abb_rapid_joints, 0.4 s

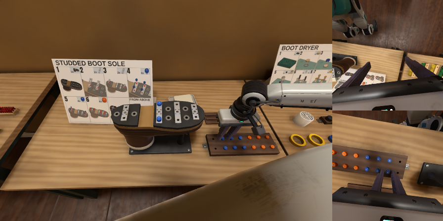R joints 72 78 -100 122 -109 69 -116, 331 -348 766, 0 0 -100, 29 96 0, 26. L joints -10 119 25 109 122 -93 29, 365 381 1088, 0 0 -100, 0 100 0, 128. Torso joints 344. Base. Head -18 52. Camera 142 -23 1305, 59 -19 -79, -31 -95 0
T_ROB_R: MoveAbsJ [72.3,77.7,-100.4,121.6,-108.6,68.9,-115.7], vmax, fine, tool0;
T_ROB_R: g_MoveTo 26.4;
T_ROB_L: MoveAbsJ [-9.7,119.0,25.4,108.6,121.5,-93.0,28.6], vmax, fine, tool0;
T_ROB_L: g_MoveTo 128.0;
Set_torso [343.5];
Set_base [0.0,0.0,0.0];
Set_head [-18.0,52.0];

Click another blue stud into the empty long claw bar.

T_ROB_R: MoveAbsJ [73.8,77.0,-103.7,120.8,-109.7,66.8,-115.0], vmax, fine, tool0;
Set_head [-18.0,51.9];
